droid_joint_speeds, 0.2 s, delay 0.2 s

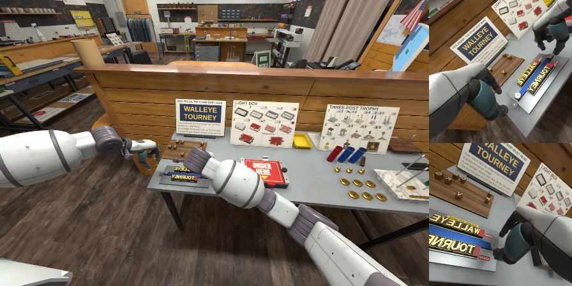R joints 51 13 -64 107 6 -103 74, 592 113 66, 0 0 -100, 98 -20 0, 20, tips 21 30 153, 22 86 155, 9 54 92. L joints 65 81 -73 117 64 -42 23, 573 385 124, -1 -1 -100, -93 37 1, 20, tips 22 -30 153, 23 -87 155, 9 -54 93. Torso joints 552. Base. Head 7 42. Camera 134 12 689, 74 9 -67, 12 -99 0

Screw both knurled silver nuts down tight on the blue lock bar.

[0.11, 0.29, 0.12, 0.30, 0.45, 0.26, -0.58, 0.83, 0.000, 0.000, 0.000, 0.000, 0.000, 0.000, 0.000, 0.000, 0.000, 0.00, 0.00, 0.00, 0.00, 0.00, 0.00, 0.00, 0.83, 0.000, 0.000, 0.000, 0.000, 0.000, 0.000, 0.000, 0.000, 0.000, 0.000, 0.000, 0.000, 0.00, 0.00, 0.00]
